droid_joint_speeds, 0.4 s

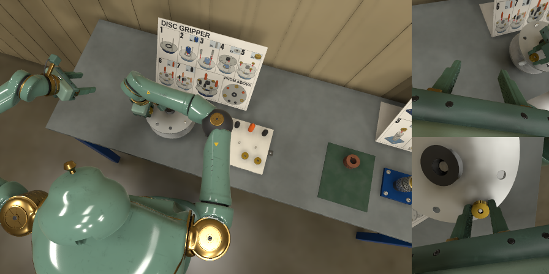R joints 96 2 -95 78 -122 104 140, 475 39 993, 0 -2 -100, -99 13 0, 28. L joints 113 71 -101 119 -107 60 -5, 506 251 1109, 50 -41 -76, -63 -78 0, 66. Torso joints 350. Base. Camera 106 -219 2007, 28 3 -96, 13 -99 1

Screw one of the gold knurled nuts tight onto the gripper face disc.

[-0.08, 0.00, 0.10, 0.00, -0.15, 0.12, 1.01, 0.82, 0.00, 0.00, 0.00, 0.00, 0.00, 0.00, 0.00, 0.40, 0.000, 0.000, 0.000, 0.000]
